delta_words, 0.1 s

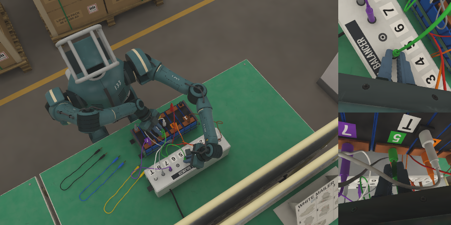R -105 1465 662, 52 81 -29, 49 0 87, 10. L 23 1469 511, -56 82 11, 19 0 98, 10. Base. Camera 1617, -4 88 47, 100 4 0

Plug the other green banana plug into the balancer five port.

R down 13 near 1 tipaway 0 close 10 L left 1 down 15 tipaway 0 close 10 B500500500
